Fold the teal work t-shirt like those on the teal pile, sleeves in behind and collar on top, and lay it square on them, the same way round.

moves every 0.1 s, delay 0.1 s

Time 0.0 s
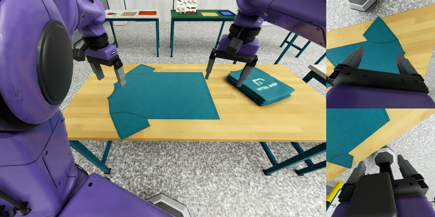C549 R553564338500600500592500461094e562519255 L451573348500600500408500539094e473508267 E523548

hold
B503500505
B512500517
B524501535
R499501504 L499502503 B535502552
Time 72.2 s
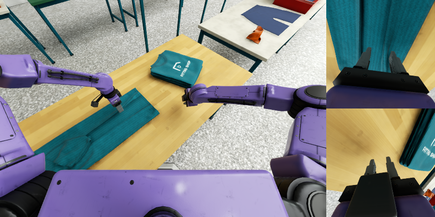C560 R535660356489589544490455588032e607574295 L436659342503600497434504575052e403544293 E500560

R473500491491514504503 L517503551500499500491
R472500491491515504500e479502513 L516504549
R471499490491515504500 L514505547500500500492
R470499489490516504500 L513506542
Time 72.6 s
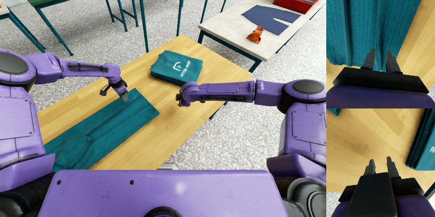C560 R527660353491592537506463593035e600574300 L441660359503600496433505574032e412553301 E500560

R469499489490516503500 L511506537500500499493
R468500489490517503500 L510507532
R468500489491517502503e470501512 L507508527501500500495
R468500489491517502500e469503511 L506510523501500500500
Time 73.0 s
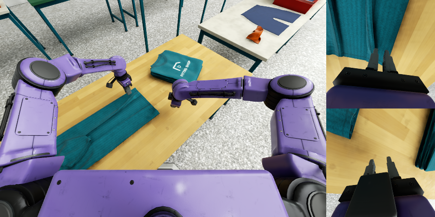C560 R517660349493596528524475594035e591574304 L445662372504600495433506574017e420564306 E500560

R469499489491517502500e471503509 L505512518
R470499489491517502500e468502509 L504513513
R470499490491517501503e469502507 L502513508
R471500490491517501500 L501512505
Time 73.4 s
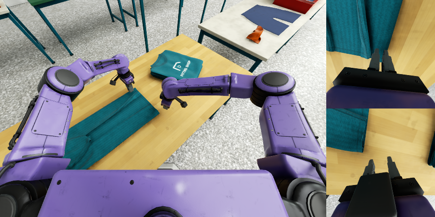C560 R506660346495598519543485589038e581575307 L447665378504600496433506574012e427572308 E500560

R472500490492516500500 L500510503
R473500491492515500500 L500509502
R474500491493514500500 L500507501
R476499492493514500500 L500507500
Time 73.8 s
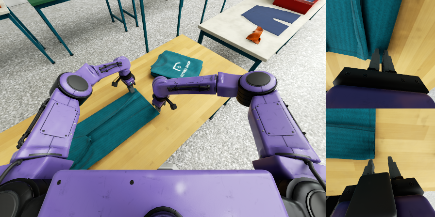C560 R497661343498600510559493581041e571576309 L447670380504600496433505574012e430578308 E500560

R478499492494513499503 L500507500
R481499493495511499500e480505500
R484500494496509499500e481504500 L501503500500500500497
R489500496497506500500e488504500 L501501500500500500494
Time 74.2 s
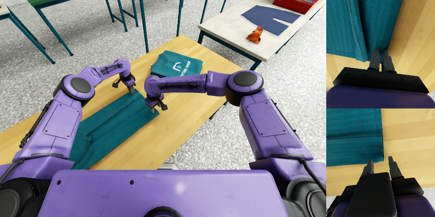C560 R490660340500600502570499571044e562576310 L447672380504600496433505574012e431580308 E500560

Re494502500 L500500500500500500503
hold
L500500500
hold
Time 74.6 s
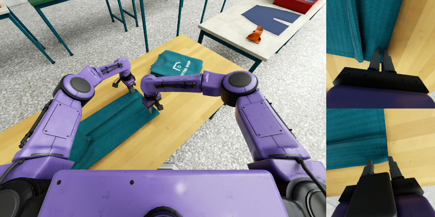C560 R487660339500600500574500567044e560576309 L447671380504600496433505574012e431579308 E500560

hold
hold
hold
hold
L502500498500500500508
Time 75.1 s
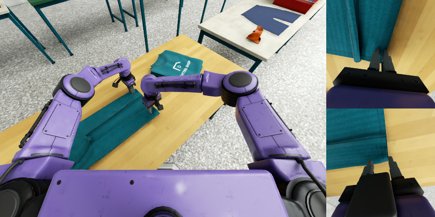C560 R487660339500600500574500567044e560576309 L447671380504600496433505574012e431579308 E500560

L503500497500500500516
L504500496
L504500496500500500508
L504500495
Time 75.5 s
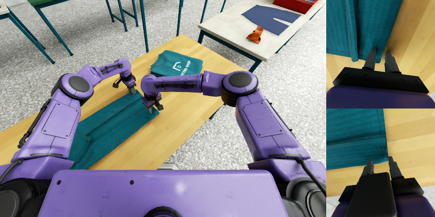C560 R487660339500600500574500567044e560576309 L448671379504600496433505574036e430578308 E500560

L504500495500500500508
L504500495
L504499496500500500508
L504499495
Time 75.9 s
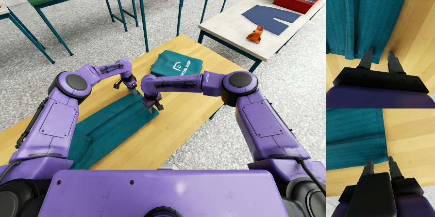C560 R487660339500600500574500567044e560576309 L450671378504600496433505574052e429576308 E500560

L504499496500500500508
L504500495
L504500495500500500508
L504499495
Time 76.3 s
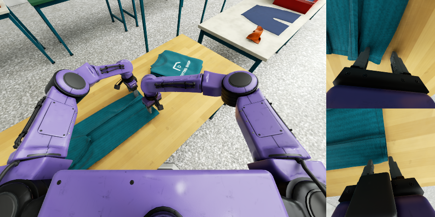C560 R487660339500600500574500567044e560576309 L451671376504600496433505574068e429575308 E500560

L504499495500500500508
L504499496
L504500496500500500508
L504500496
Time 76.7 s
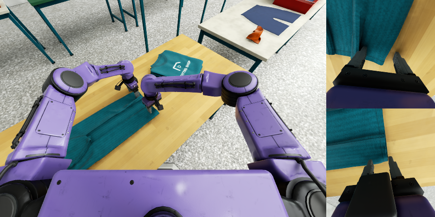C560 R487660339500600500574500567044e560576309 L452671375504600496433505574084e428573308 E500560

L504500495500500500508
L505499495
L504499495
hold
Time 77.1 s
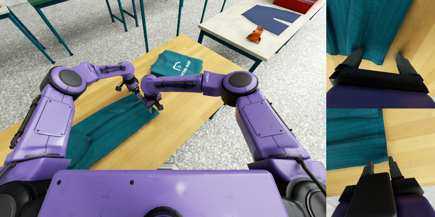C560 R487660339500600500574500567044e560576309 L453671373504600496433505574092e428571308 E500560

hold
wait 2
L499500501
L498500503
L497500504
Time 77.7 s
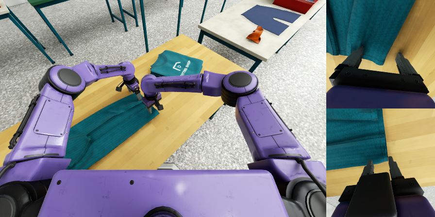C560 R487660339500600500574500567044e560576309 L454671373504600496433505574092e428571308 E500560

L496500505
L494500506
L494500507
L493500508
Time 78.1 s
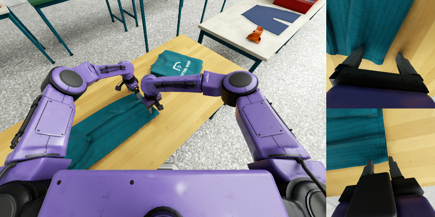C560 R487660339500600500574500567044e560576309 L453671374504600496433505574092e428572308 E500560

L494500507
L493500507
L493500507
L494500507
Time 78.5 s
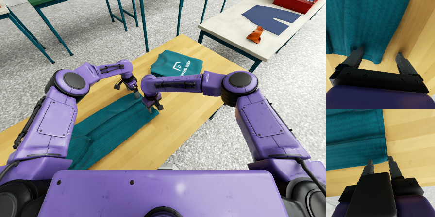C560 R487660339500600500574500567044e560576309 L450671377504600496433505574092e429574308 E500560

L494500507
L495500506
L496500505
hold
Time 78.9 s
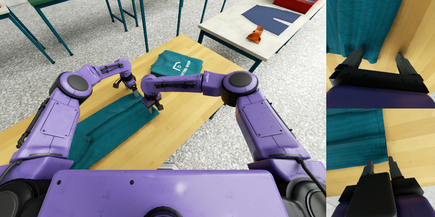C560 R487660339500600500574500567044e560576309 L448671379504600496433505574092e430577308 E500560

hold
hold
L499500500500500500493
hold
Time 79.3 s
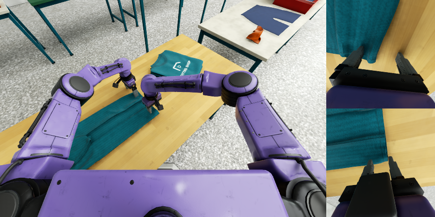C560 R487660339500600500574500567044e560576309 L448671380504600496433505574092e430578308 E500560

L499500501500500500494
hold
hold
hold
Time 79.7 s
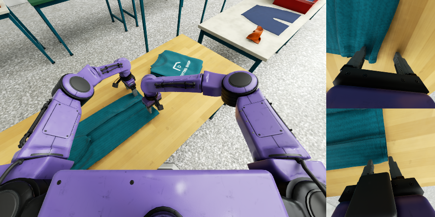C560 R487660339500600500574500567044e560576309 L447671380504600496433505574079e431579308 E500560

L500500500500500500493
hold
L499500500500500500494
hold
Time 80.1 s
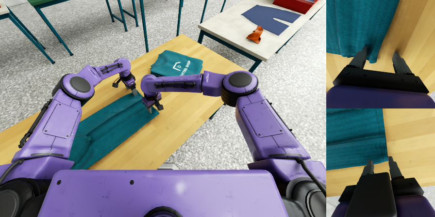C560 R487660339500600500574500567044e560576309 L447671380504600496433505574072e431579308 E500560

L499500500500500500493
hold
L500500501500500500494
hold
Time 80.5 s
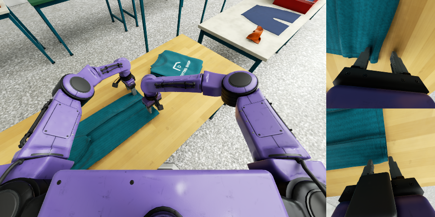C560 R487660339500600500574500567044e560576309 L447671380504600496433505574059e431579308 E500560

L500499501
hold
hold
L499500500500500500493
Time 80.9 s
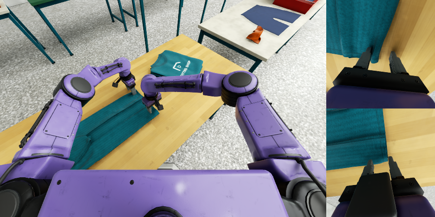C560 R487660339500600500574500567044e560576309 L447671380504600496433505574053e431579308 E500560

hold
hold
hold
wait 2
L500500501500500501496
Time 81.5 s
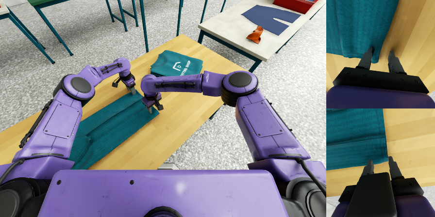C560 R487660339500600500574500567044e560576309 L447671380504600496433505574046e431579308 E500560

L499500501500500501491
hold
L499500501500500500496
hold
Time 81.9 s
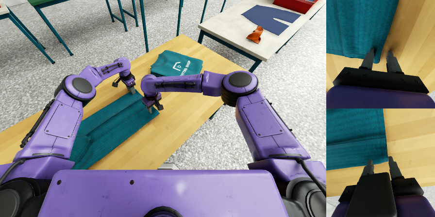C560 R487660339500600500574500567044e560576309 L447671381503600496433505574033e431580308 E500560

L499500501500500500495
hold
L499499501
hold
hold
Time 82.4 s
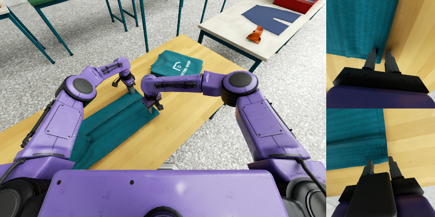C560 R487660339500600500574500567044e560576309 L446671381503600496433505574028e432580308 E500560

L500500501
hold
hold
hold
L500496499
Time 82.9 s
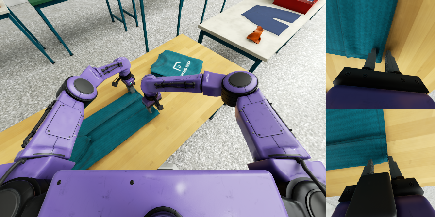C560 R487660339500600500574500567044e560576309 L446671381503600496433505574028e432581308 E500560

L500492499
L500489500
L500488500
L500488500500502500500
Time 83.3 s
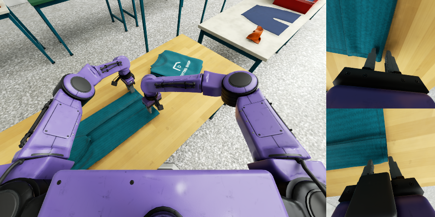C560 R487660339500600500574500567044e560576309 L446669381503600496433505574028e431579308 E500560

L500487499501505500504
L501487499501509500500
L501488498501513500505
L501491499501514500500
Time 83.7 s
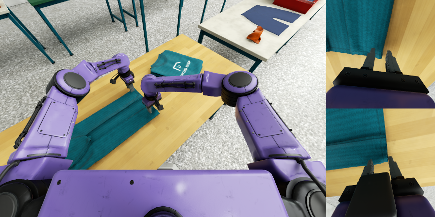C560 R487660339500600500574500567044e560576309 L446665381503600497437504578033e429574308 E500560

L501494499501515500500
L502496499501514500500
L502497498501515501503
L501496499501515501500e494498499
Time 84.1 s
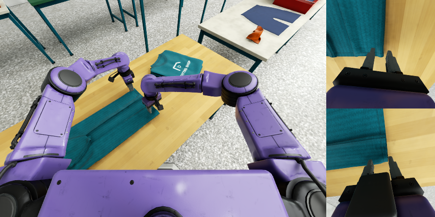C560 R487660339500600500574500567044e560576309 L447663381502600498451503587036e428572308 E500560

L501496499501516500500
L501497499501516500500
L501498499501516500500
L502498499501516500500
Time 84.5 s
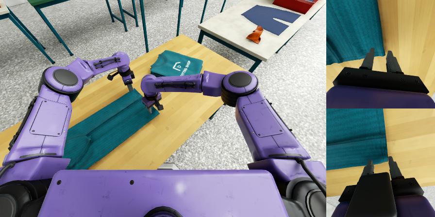C560 R487660339500600500574500567044e560576309 L447662380501600498468502595036e426571308 E500560

L502497499501517500504
L501497499500517500500
L501498499500518501500
L501499499500518501500
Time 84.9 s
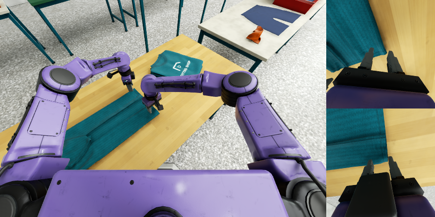C560 R487660339500600500574500567044e560576309 L448661380501600499486501599040e425570308 E500560

L502499499501519500500
L502498499501519500500
L502498499501520500500
L501498499500520500503
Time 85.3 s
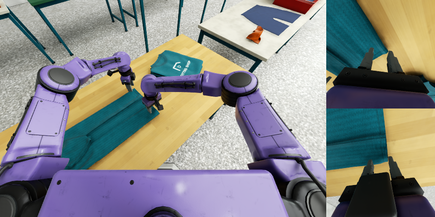C560 R487660339500600500574500567044e560576309 L448660380500600499508500600040e425570308 E500560

L502499499500521500500
L501499499500521500500
L502499499500522500500
L502499499500522500500
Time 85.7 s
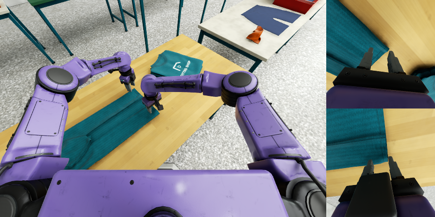C560 R487660339500600500574500567044e560576309 L449660380500600500531500595043e424570307 E500560

L502499499500522500500
L502500499501523500500
L502499500501524500500
L502500500500524500500
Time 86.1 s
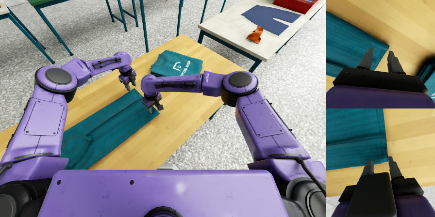C560 R487660339500600500574500567044e560576309 L449660379500600500555500584043e424570307 E500560

L501499500500523500500
L501500500500517500500
hold
hold
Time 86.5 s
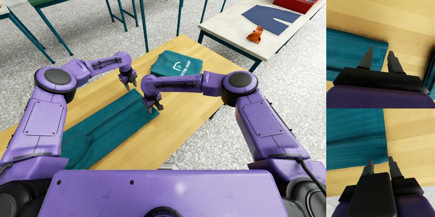C560 R487660339500600500574500567044e560576309 L450660379500600500573500568043e423571307 E500560

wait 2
R500506498 L499506499e498505500
R500512496 L498512498500500500503e499509500
R500519494 L497519497e499512499
R499521493 L497521497e500512499
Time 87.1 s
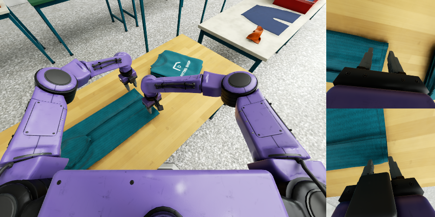C560 R487661339500600500574500567044e560577309 L449661379500600500574500567043e423572307 E500560

R499521493 L497521497
R499520493 L498520497
R500515495 L498515498
R500510497 L499511499
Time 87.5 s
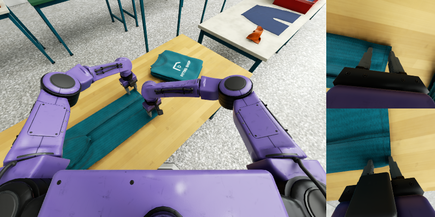C560 R487668337500600500574500567044e559581309 L449668378500600500574500567046e423576307 E500560

R500507499 L500507499
R500506500 L500506500
hold
hold
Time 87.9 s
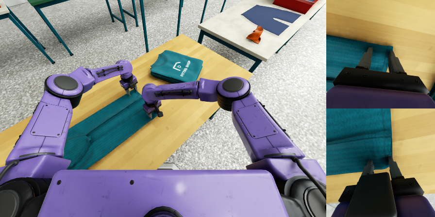C560 R486671336500600500574500567044e558582309 L448671378500600500574500567046e424578307 E500560

R500502500
hold
hold
R499502499500500500496 L499502499500500500494
R498502499500500500490 L498502498500500500490
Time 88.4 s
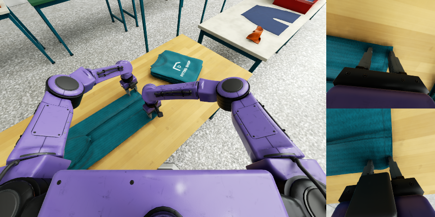C560 R486671336500600500574500567044e558582309 L448671378500600500574500567046e424578307 E500560

R498502498 L497502498
R498502498500500500496 L497502497500500501494
R497502497 L497502497
R497502497500500500494 L497502497499500500495
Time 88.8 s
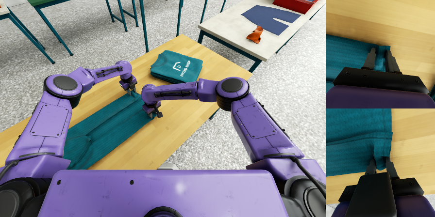C560 R486671336500600500574500567031e557582309 L448671378500600501574500567030e423578307 E500560

R497502497 L496502498
R498502498499500500495 L497502498499500500495
R498502498 L497502498
R498502498499500500494 L497502497500500500494
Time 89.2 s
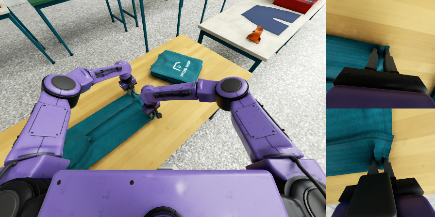C560 R485671335500600501574500567020e557582309 L447671377500600500574500567021e422577307 E500560

R497502497 L496502497
R497502497500500500495 L496502497500500500495
R497502497 L496502497
R497502497500500499497 L497502497500500501496
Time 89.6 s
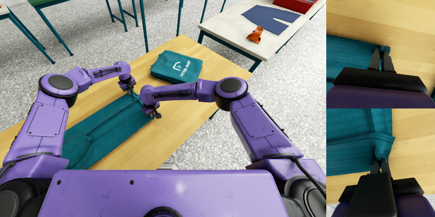C560 R484671334500600500574500567010e556582309 L446671376500600500574500567012e420576307 E500560

R497502497 L497502497
R497502497 L497502498
R497502497 L497502497499500500500
L497502497
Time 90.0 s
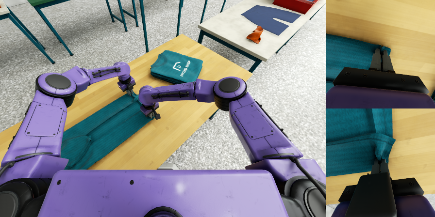C560 R483671333500600501574499567006e555582309 L445671375500600501574500567008e419576306 E500560

R498502498 L497502498
hold
hold
L499501500
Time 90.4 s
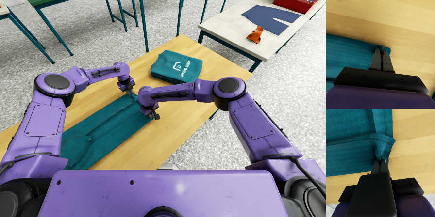C560 R483671333500600501574499567006e555582309 L445671375500600500574500567008e419575306 E500560

R500497500 L499497500
R501493500e506499500 L500492501
R502487501 L501487502
R503482502 L502482502
R503479502 L503479502
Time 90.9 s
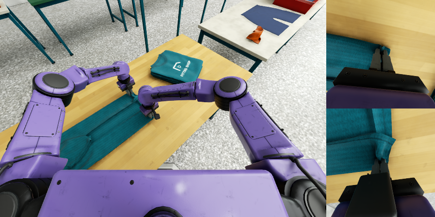C560 R483670333500600500574499567006e556581309 L445670375500600500574500567008e419574306 E500560

R503479502 L503479502
R502481502 L503480502e497491499
R502484502 L502484501e497493499
R502489502 L501489501e497496499
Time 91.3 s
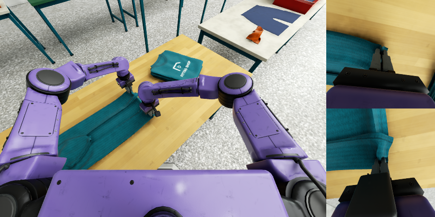C560 R484663333500600500574500567006e558577309 L446663376500600500574500567008e418571306 E500560

hold
hold
hold
L500500500
